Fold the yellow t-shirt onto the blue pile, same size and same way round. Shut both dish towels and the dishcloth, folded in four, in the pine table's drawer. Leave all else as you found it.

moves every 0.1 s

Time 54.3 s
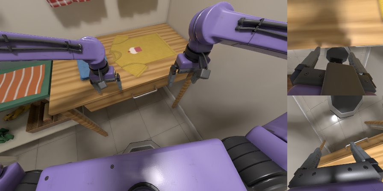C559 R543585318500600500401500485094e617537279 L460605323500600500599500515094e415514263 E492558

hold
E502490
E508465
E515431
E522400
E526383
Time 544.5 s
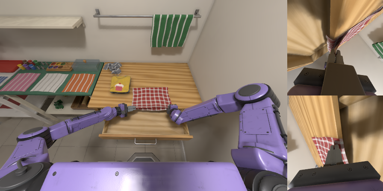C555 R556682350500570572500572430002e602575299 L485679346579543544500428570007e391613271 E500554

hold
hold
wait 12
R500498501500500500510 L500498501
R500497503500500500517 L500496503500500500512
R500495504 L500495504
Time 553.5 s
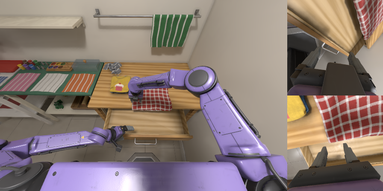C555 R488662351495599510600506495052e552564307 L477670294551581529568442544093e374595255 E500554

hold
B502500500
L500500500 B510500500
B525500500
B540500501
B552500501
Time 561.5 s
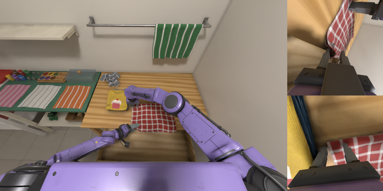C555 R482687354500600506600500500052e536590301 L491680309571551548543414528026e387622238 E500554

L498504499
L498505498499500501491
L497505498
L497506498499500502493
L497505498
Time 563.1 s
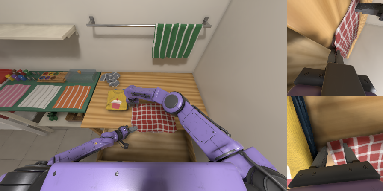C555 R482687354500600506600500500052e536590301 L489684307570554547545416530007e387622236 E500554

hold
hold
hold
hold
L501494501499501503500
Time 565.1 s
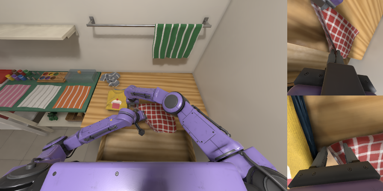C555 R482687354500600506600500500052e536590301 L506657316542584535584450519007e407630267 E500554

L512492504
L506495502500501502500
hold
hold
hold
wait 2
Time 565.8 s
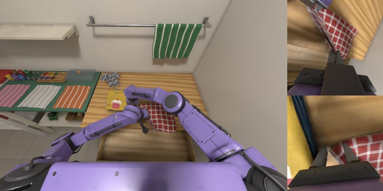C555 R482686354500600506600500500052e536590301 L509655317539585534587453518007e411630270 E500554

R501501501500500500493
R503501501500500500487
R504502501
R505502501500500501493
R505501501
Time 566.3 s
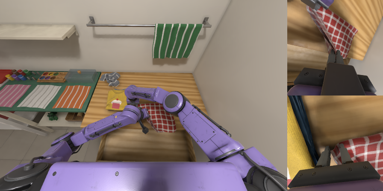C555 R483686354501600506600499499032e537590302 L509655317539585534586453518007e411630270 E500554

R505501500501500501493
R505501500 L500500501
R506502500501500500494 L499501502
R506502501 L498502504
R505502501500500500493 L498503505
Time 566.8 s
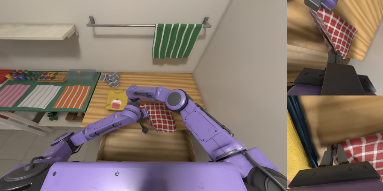C555 R485686354500600506600500499019e539588303 L509655318540585534586453518007e411630270 E500554

R505501501 L498503505
R505501500500500500495 L498503505
R506501500 L499503505
R505501500 L499503505
R504501500 L499502503
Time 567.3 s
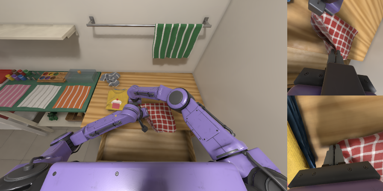C555 R487686354500600506600500499007e541587304 L508656320540585534586453518007e411630271 E500554

hold
hold
hold
hold
hold
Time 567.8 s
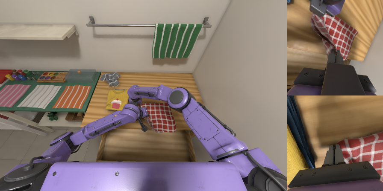C555 R487686354500600506600500499007e541587304 L508656320540585534586453518007e411630271 E500554

hold
hold
hold
hold
hold
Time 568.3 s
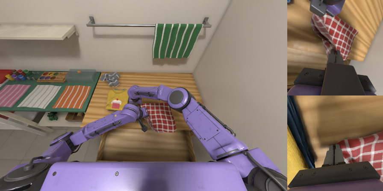C555 R487686354500600506600500499007e541587304 L508656320540585534586453518007e411630271 E500554

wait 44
R503494502499500499500 L497498498501502502500
R507487503499501498500 L494496496502504505500
R511476506498502497500 L489493492504506508500
R515468506498503496500 L486490489505507511500e496495502
R517463507498504495495 L484488488506508513500e496495503
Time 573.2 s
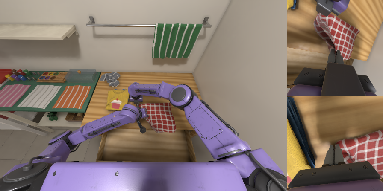C555 R490681355503600505600497498007e543582305 L505655318535587535590458511007e409628271 E500554

R518461505498504494500 L485486488506509513500e497495505
R518461505497504494500 L485485490506509513500e498494508
R519461504497504494500 L486483492506509513500e500493510
R519461503497504495500 L488482494506509514500e503493512
R520461501497504495500 L490481496506510513500e504493513
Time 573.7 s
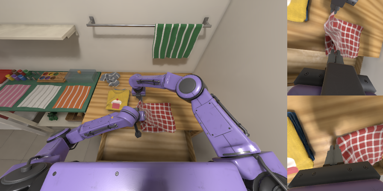C555 R498665357511599501599489492004e547571307 L499648314524589539597475497007e408626274 E500554

R520460500497507496500 L492480498505511511500e503492513
R520460499497510498500 L494478499503512507500e500491512
R520459497498513500500 L496476500501513505500e498489512
R520458496498514501500 L497473500500514503500e497488512
R521457495498515502500 L498471500500514502500e497486513
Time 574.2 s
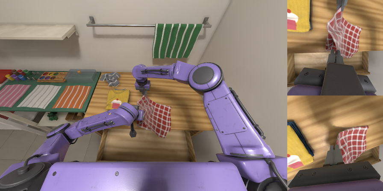C555 R506649357513599497597487480004e555558307 L497639313521589540597486479007e408622279 E500554

R521456494498515502500 L498470500500514502500e497485513
R521457493498515502500e528472493 L499469500499515502500e498484514
R521458493498515502500 L499469500499515502500e499483515
R520460493498515502500 L499470500499515502500e499483514
R519462493498515502500 L498471500500515502500e499484513
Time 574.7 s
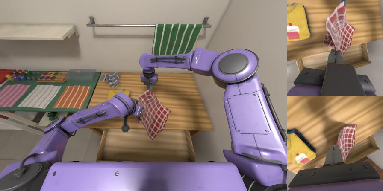C555 R514632354509599493591489460004e566547304 L496627313527590534591488460007e407616285 E500554

R516466492498516502500 L497473501500515502500
R515470491499516503500 L496476501501515502500
R513473491500516503500 L495479502502515501500e493484506
R512474491500516504500 L495480503503516501500e488482505
R511476490501517504500 L493481504503516501500e485479503
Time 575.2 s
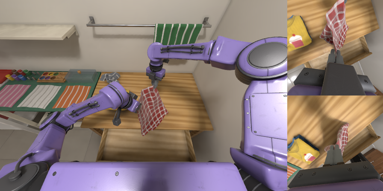C555 R520619351503600491581492442004e574538299 L494617314531590530580491441007e405610288 E500554

R511477489501517504500 L492482505504516501500e483478502
R510479488501517503500 L491483506504516501500e482478500
R509481487501517503500 L490484506504516501500e482479498
R508482486501517503500 L490485507504516501500e481480496
R507485486501516504500 L489486508504516501500e483481495
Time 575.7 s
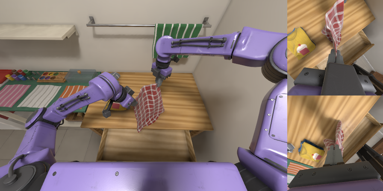C555 R524610346496600493565497424004e582530292 L491610316536589527565496424007e398601288 E500554

R506488488501513503500 L491489507504513501500e485485495
R504492491501510503500 L493492505503510500500e488488495
R502495494500506501500 L495496503502506500500
hold
R500499499
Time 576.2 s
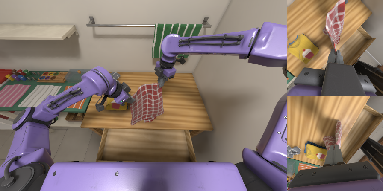C555 R526607342492600495554500416004e586527288 L488607318539589525554500416007e393596286 E500554

R500500500500501500500
hold
hold
hold
hold
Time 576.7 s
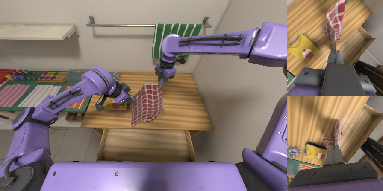C555 R526607342492600495554500416004e586527288 L488607318539589525554500416007e393596286 E500554

hold
hold
hold
hold
hold
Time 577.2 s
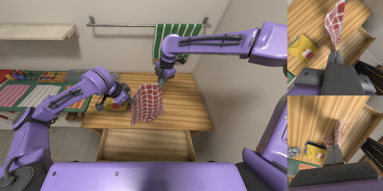C555 R526607342492600495554500416004e586527288 L488607318539589525554500416007e393596286 E500554

hold
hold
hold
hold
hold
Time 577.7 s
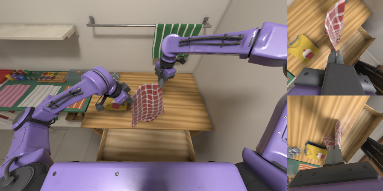C555 R526607342492600495554500416004e586527288 L488607318539589525554500416006e393596286 E500554

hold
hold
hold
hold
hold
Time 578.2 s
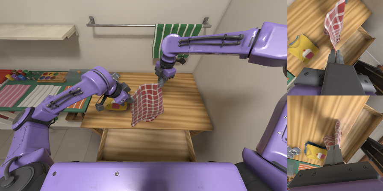C555 R526607342492600495554500416004e586527288 L488607318539589525554500416007e393596286 E500554

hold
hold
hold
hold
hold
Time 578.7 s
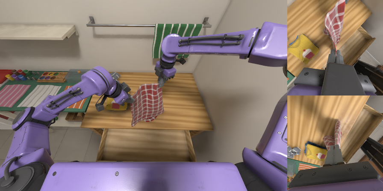C555 R526607342492600495554500416004e586527288 L488607318539589525554500416006e393596286 E500554

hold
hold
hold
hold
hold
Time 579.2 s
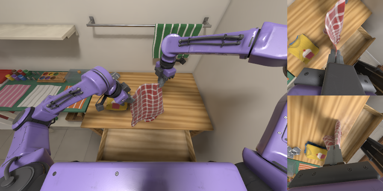C555 R526607342492600495554500416004e586527288 L488607318539589525554500416007e393596286 E500554

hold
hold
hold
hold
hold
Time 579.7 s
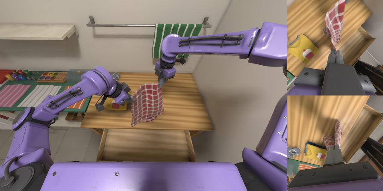C555 R526607342492600495554500416004e586527288 L488607318539589525554500416006e394596286 E500554

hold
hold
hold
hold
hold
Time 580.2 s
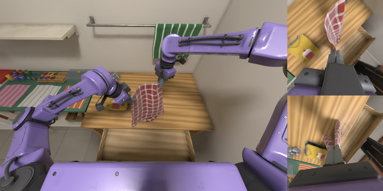C555 R526607342492600495554500416004e586527288 L488607318539589525554500416006e394596286 E500554

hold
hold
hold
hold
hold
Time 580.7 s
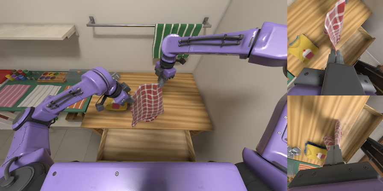C555 R526607342492600495554500416004e586527288 L488607318539589525554500416007e393596286 E500554

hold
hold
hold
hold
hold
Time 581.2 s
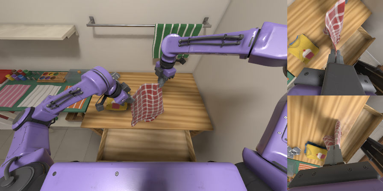C555 R526607342492600495554500416004e586527288 L488607318539589525554500416006e393596286 E500554

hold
B494500500
B482500500
B466500500
L500497494 B453500500
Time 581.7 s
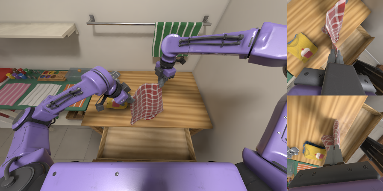C555 R526608342492599494554499416004e586527285 L488608317539589524554499416007e394596284 E500554

B444500500
B439500500
B440500500
B446500499
B457500499
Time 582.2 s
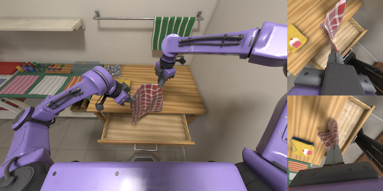C555 R526607343492600495554500416004e586527289 L488607319539588525554500416007e393596287 E500555

B471500500
B486500500
hold
hold
hold
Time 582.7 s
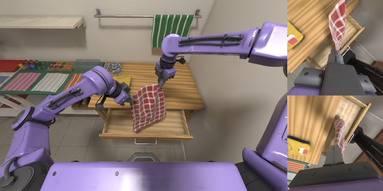C555 R526607342492600495554500416004e586527287 L488607318539589525554500416006e393596286 E500555

hold
hold
hold
hold
hold
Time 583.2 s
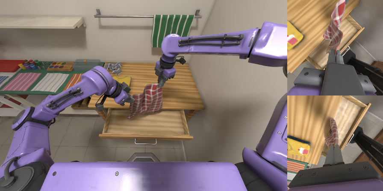C555 R526607343492600495554500416004e586527288 L488607318539589525554500416007e393596287 E500555

hold
hold
hold
hold
hold
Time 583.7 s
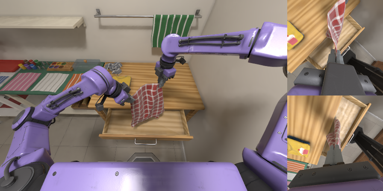C555 R526607343492600495554500416004e586527288 L488607318539589525554500416007e393596287 E500554

hold
R499500500 L499499500
R493499497500503501500 L495493501500503500500e494492498
R486498493500506503500 L490487503500506500500e489482496
R476496489500510505500 L483478505500510500500e482473492
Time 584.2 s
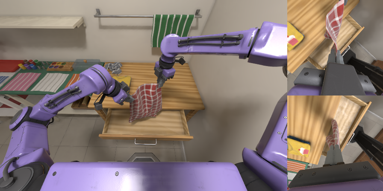C555 R524607342491599495552500414004e585526287 L487606319540589524552500414007e392594286 E500554

R469496486499513506500 L478471507500514499500e480467489
R464495485499516507500 L475466508500516499500e479464487
R462495483499517508500 L473464509500516499500e481464486
R462494483500517508500 L473463509500516499500e483467486
R463494483500516508500 L473463508500516499500e487473488
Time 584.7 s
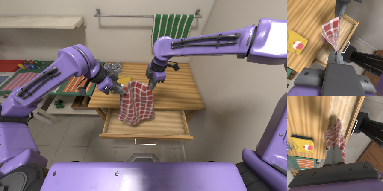C555 R511605336481598497533504406004e581523286 L477593322544588515533500406007e384580281 E500554

R463495484499516508500 L474464508500517499500e491477491
R463495484499516508500e492494497 L474464508500517499500e495478493
R462495485499517508500e484488493 L473464509501517499500
R463495485500516508500 L474465509501516499500
R469495487500514507500 L478470507500514500500
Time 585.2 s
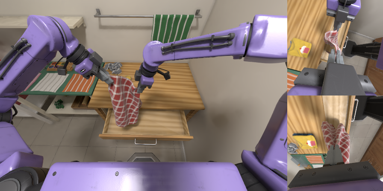C555 R495603329470595502510505401004e575519283 L466578325548588505510500400006e382572278 E500554

R477496489500511506500 L483477505500510500500
R487498493 L490487503500506500500
R494499497 L496494502
hold
hold
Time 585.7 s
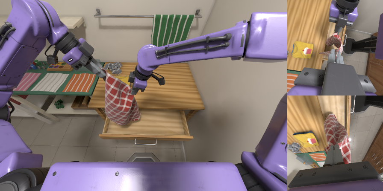C555 R489602327466594505500505400004e572517281 L462572327548588500500500400007e382569279 E500554

R500500500
hold
hold
R501500500500500500520
hold
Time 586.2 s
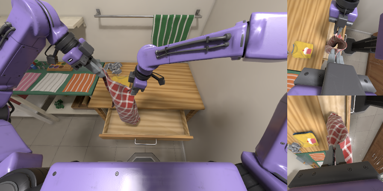C555 R489602327466594505500505400024e572517281 L462572327548588500500500400006e382569279 E500554

hold
hold
hold
L500499499500500500490
R500500500500500500523
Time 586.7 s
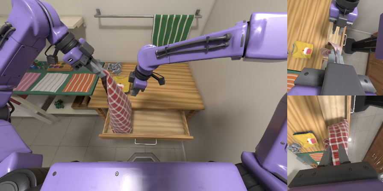C555 R489602327466594505500505400024e572517281 L461573326548588499499500400006e383569279 E500554

hold
R500500500 L500500501
hold
hold
hold
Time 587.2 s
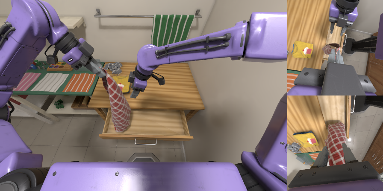C555 R489602327466594505500505400047e572517281 L461572327548588500500500400006e383569279 E500554

hold
hold
hold
hold
hold
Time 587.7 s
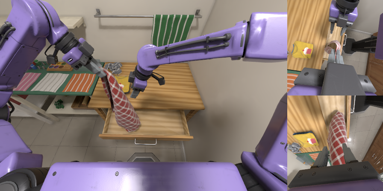C555 R489602327466594505500505400047e572517281 L461572327548588500500500400006e383569279 E500554

hold
R500503499500500503500 L499499500499498502500
R499506499500500507500 L498497501498496503500
R498512498499500511500 L496495502497493505500
R498515497499500514500 L495494503496491507500
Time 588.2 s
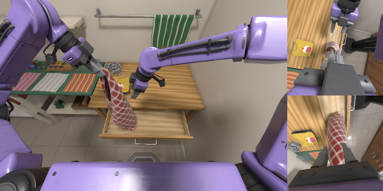C555 R489604326460592504500505400047e575518283 L461572327546589500504498400006e383568279 E500554

R498518497499500517500 L493493504496489508500
R498518497499500518500 L493493504495488509500
R499518497499500518500 L493492503495488509500
R499518497500500518500 L493492503495489509500
R498518497500500518500 L492492503496489509500
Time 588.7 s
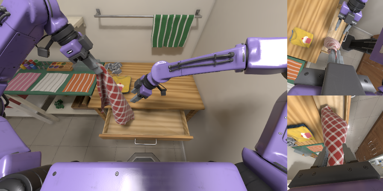C555 R488611325440580503499503400047e586528289 L458569328535594500520493402006e385561281 E500554

R498518496500500518500 L492492503496488509500
R498518496499499518500 L492492503495488508500
R498517497499499518500 L492492503495488508500
R499517497499499518500 L493492503495489508500
R499517497499500518500 L493492503496489509500
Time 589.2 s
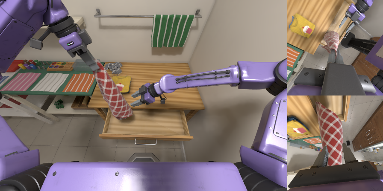C555 R487619324422562502500502400047e599547294 L455566330524597499537490408006e388554281 E500554

R500517497499500518500 L492492503496488509500
R499517497499500518500 L492492503495488509500
R500517497499500518500 L492492502495488508500
R500517497499500518500 L492491502495489508500
R500517497499500518500 L493491502496489509500
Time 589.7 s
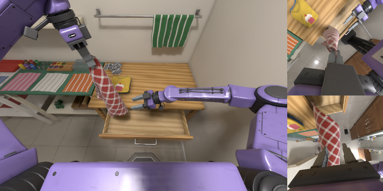C555 R486626322409541500500501400047e610574293 L451563331512599495553489416006e391546281 E500554

R501516497500500517500 L493491502496489509500e511474494
R501514497500500515500 L494493502496490507500e510476493
R502511498500500512500 L495495501497492505500e508480493
L496497501
hold
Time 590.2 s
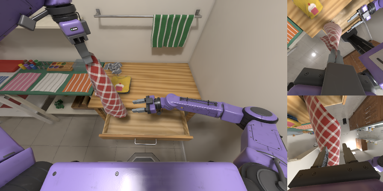C555 R486631322403523500500500400047e612596286 L449560332504600491564490424006e394537279 E500554

L499499500
hold
hold
hold
hold
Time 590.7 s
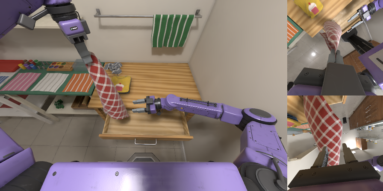C555 R487631322402522500500500400047e613596285 L449560332504600491564490424006e395537279 E500554

hold
hold
hold
hold
hold
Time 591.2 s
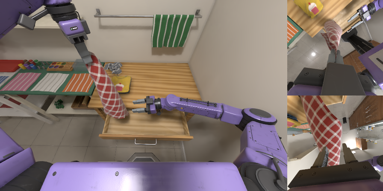C555 R487631322402522500500500400047e613596286 L449560332504600491564491424006e395537279 E500554

hold
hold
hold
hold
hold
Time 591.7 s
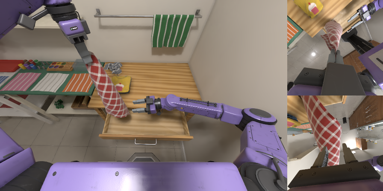C555 R487631322402522500500500400047e613596286 L449560332504600491564490424006e395537279 E500554

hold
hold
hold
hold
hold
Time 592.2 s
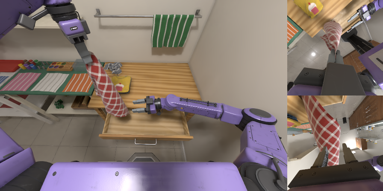C555 R487631322402522500500500400047e613596286 L449560332504599491564490424006e395537279 E500554

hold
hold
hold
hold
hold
